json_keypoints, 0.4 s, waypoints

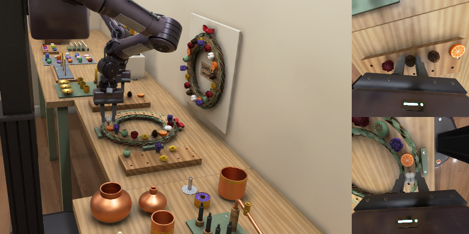R 215 20 55, 0 0 -100, -100 8 0, 30. L 324 304 42, 0 0 -100, 96 -28 0, 25. Base. Camera -73 -1307 664, 37 84 -40, 93 -37 7
{"right": {"points": [215.1, 20.4, 175.5, 240.0, 18.3, 55.5, 190.5, 22.1, 55.4]}, "left": {"points": [323.5, 303.9, 162.2, 345.3, 297.4, 42.2, 302.0, 310.1, 42.2]}, "base": [0.0, 0.0, 0.000]}

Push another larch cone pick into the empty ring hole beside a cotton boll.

{"right": {"points": [214.9, 19.8, 165.1, 224.9, 16.5, 45.2, 205.9, 24.2, 45.1]}, "left": {"points": [323.6, 303.9, 162.2, 333.3, 300.9, 42.3, 314.2, 306.5, 42.2]}, "base": [-0.1, 0.1, 0.000]}
